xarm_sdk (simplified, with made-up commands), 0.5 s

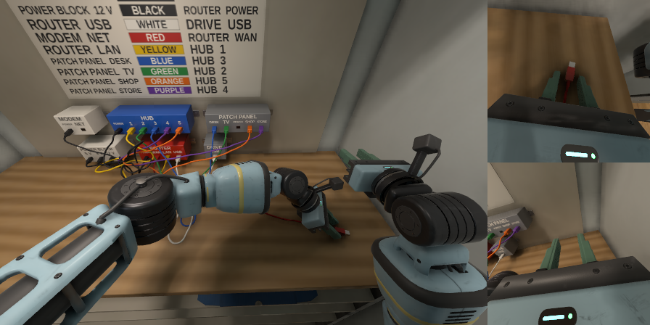R 530 -269 213, 98 0 -20, 0 -100 -1, 34. L 446 -255 16, -19 -70 -69, -97 25 1, 34. Base. Head 0 40. Camera 188 0 474, 76 0 -64, 0 -100 0
right.set_servo_cartesian([529.9, -269.4, 212.5, -178.2, -78.4, -1.9])
right.set_gripper_position(260)
left.set_servo_cartesian([446.2, -255.3, 15.7, 179.2, -46.4, -104.1])
left.set_gripper_position(260)
base.move(0.0, 0.0, 0.0)
head.move(0.0, 40.1)

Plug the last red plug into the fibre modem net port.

right.set_servo_cartesian([530.3, -269.6, 212.4, -178.1, -78.4, -2.0])
left.set_servo_cartesian([444.5, -260.1, 14.8, 178.8, -46.2, -103.8])
left.set_gripper_position(261)
base.move(0.1, 0.0, 0.0)
